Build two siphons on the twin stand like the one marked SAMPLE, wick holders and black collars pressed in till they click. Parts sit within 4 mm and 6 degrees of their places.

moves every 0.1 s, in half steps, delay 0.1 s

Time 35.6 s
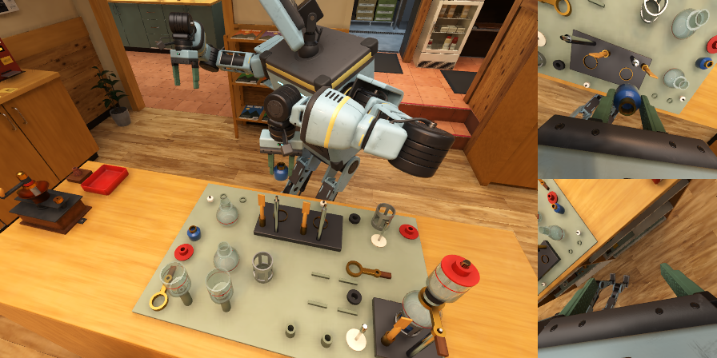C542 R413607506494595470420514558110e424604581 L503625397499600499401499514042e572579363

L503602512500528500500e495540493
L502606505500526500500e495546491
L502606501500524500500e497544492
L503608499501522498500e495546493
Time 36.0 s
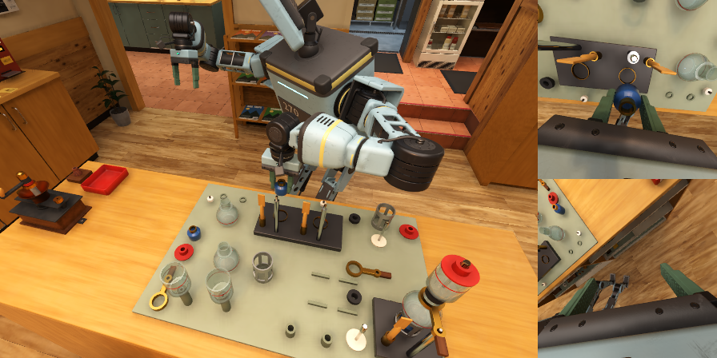C542 R413607506494595470420514558110e424604582 L504648401499600500407500538042e571587361

L498590499500520500500e490538497
L498576499500514500500e493532497
L500560500e495524497
L500544500500502500500
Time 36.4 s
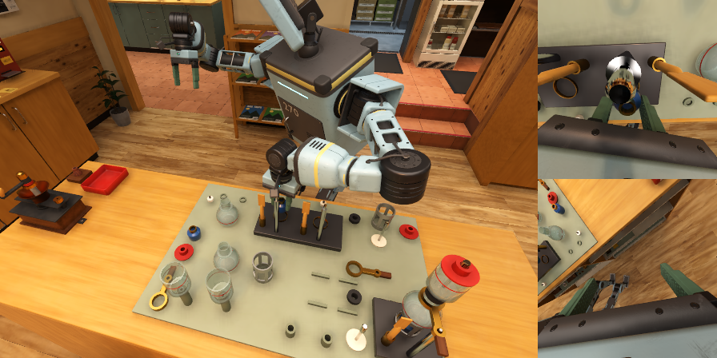C542 R413607506495595470420514558110e424604581 L504667400500600500413500549042e568595360

L500524500
hold
L500502500
hold
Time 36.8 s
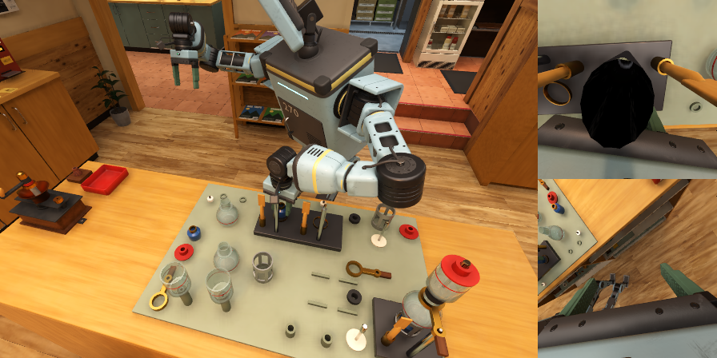C542 R413607506494595470420514558110e424605581 L504672400500600500413500549042e568598360

hold
L498506499502500501500
L496514500504500502500
L498518499
L498516499502500501500
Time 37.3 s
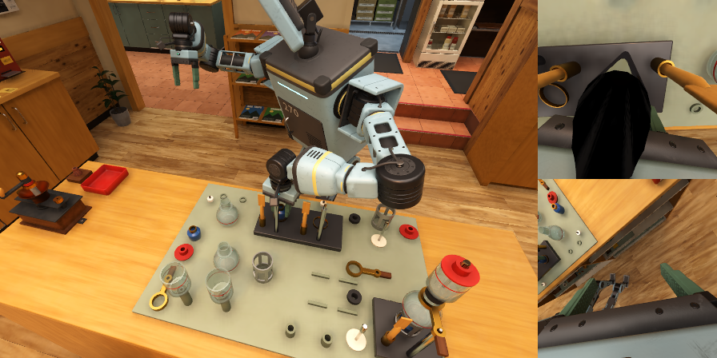C542 R413607506494595470420514558110e424605581 L503673400499600501413499549042e568599360

L500512500
L500508500
hold
hold
hold
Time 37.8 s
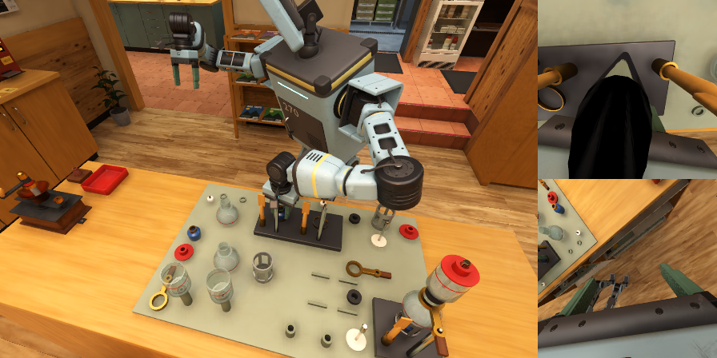C542 R413607506494595470420514558110e424605581 L503675400499600502413498549042e568601360

L500504500500500500516
hold
hold
hold
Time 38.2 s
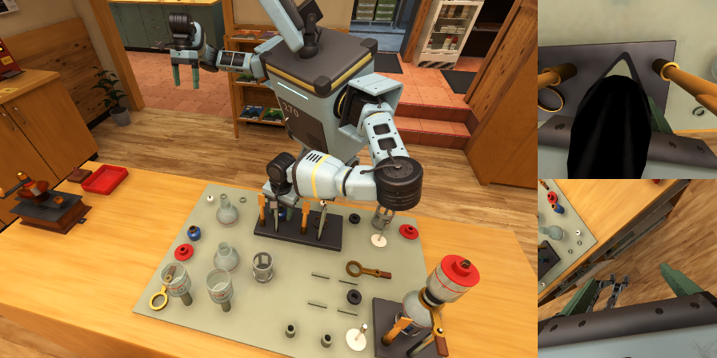C542 R413607506495595470420514558110e424605581 L503676400499600502413498549058e567601360

L500490500
L500472500
L499450502
L499434502
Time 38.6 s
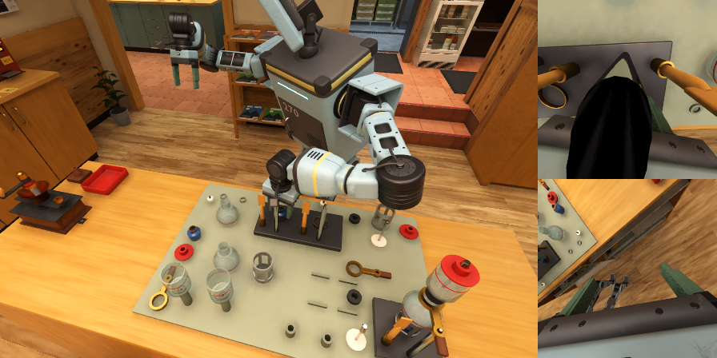C542 R413607506494595470420514558110e424605581 L503672400499600502413498549058e568600360

L484424506501502498500
L461422512501504498500e459458507
L434440522500508500482e430462511
L413468529499510502500e407476517
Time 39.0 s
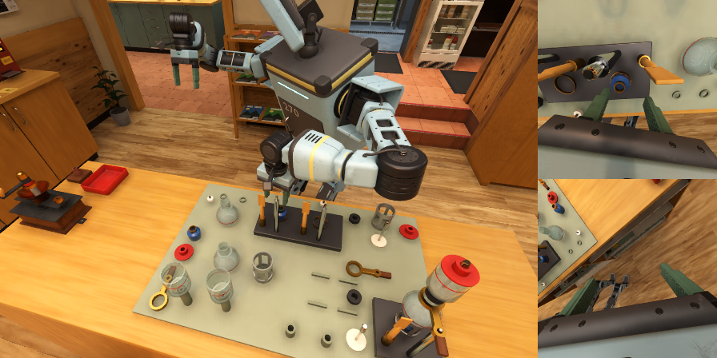C542 R413607506494595470420514558110e424605581 L497656402499600502414498551056e565593361

L402498533498512499500
L398512533498512499500
L398522533499510502500
L400526532499510502500
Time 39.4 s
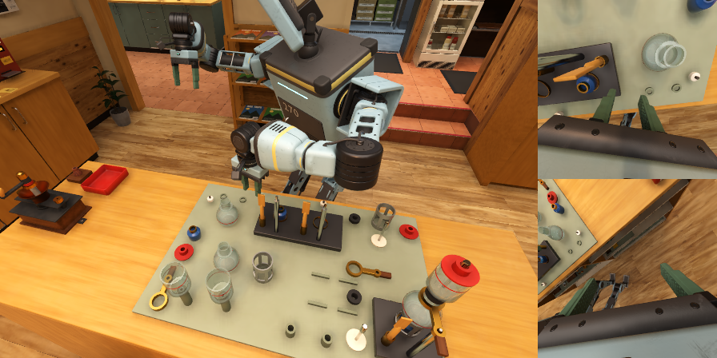C542 R413607506494595470420514558110e424605581 L477656410500600501419499558040e544590366

L399526534499512502500
L400526532499512502500
L400530532499512502500e416516559
L406534530499510502500
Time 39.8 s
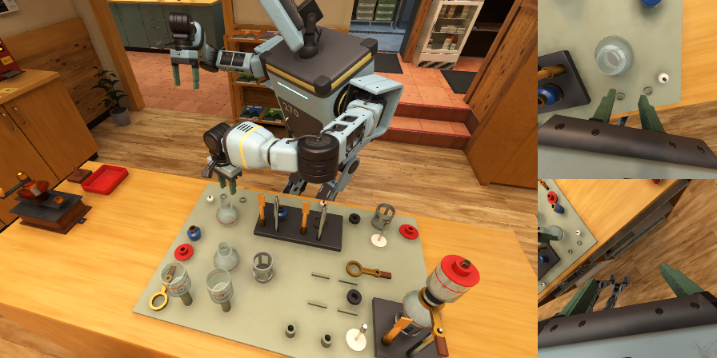C542 R413607506494595470420514558110e424605581 L458660416500600501423499564040e524594376

L416536526497510501500
L435540520
L458538513499504502500
L478536505
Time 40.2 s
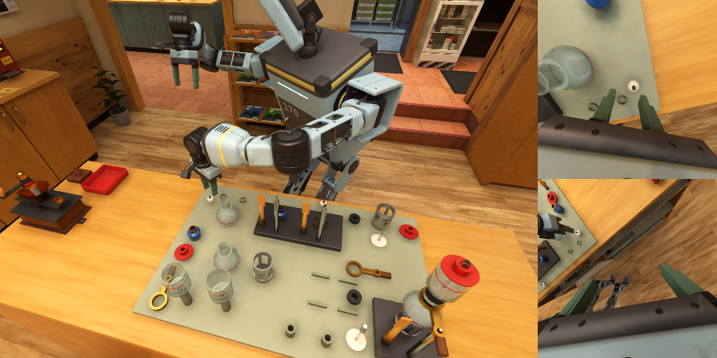C542 R413607506494595470420514558110e424605581 L439669423500600500428500569040e509599389

L491524500
L496512498
hold
hold
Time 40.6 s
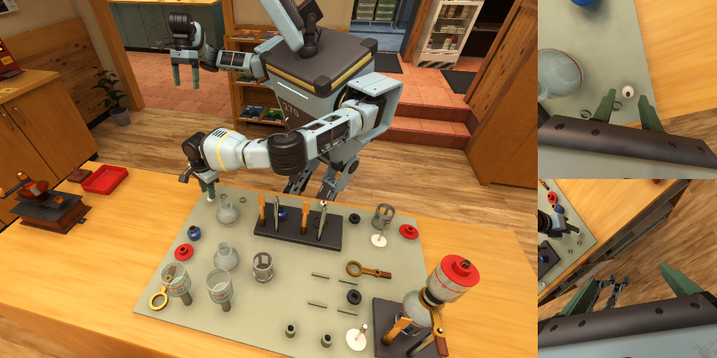C542 R413607506494595470420514558110e424605581 L437673423499600500428499570040e507603392

hold
L501510503
L500520504503502499500
L500534504
L499538502
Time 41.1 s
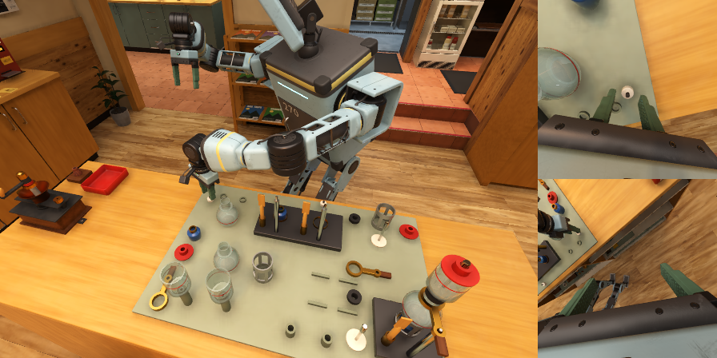C542 R413607506494595470420514558110e424605581 L437675424499600501429499570040e507604392

L500528500
L501514498
L501504498
hold
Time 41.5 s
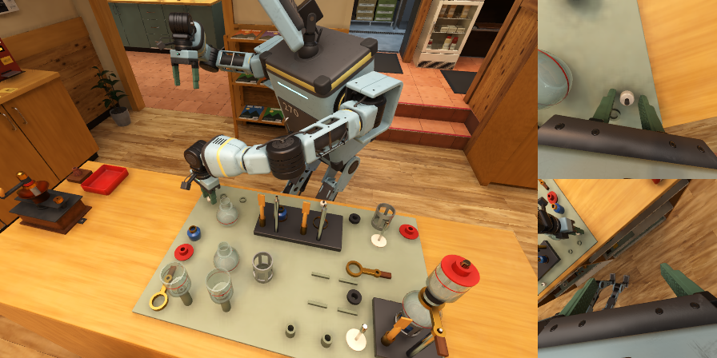C542 R413607506494595470420514558110e424605581 L437681424500600501429499570040e506607393

L500500500
L500500500500500500460
hold
hold
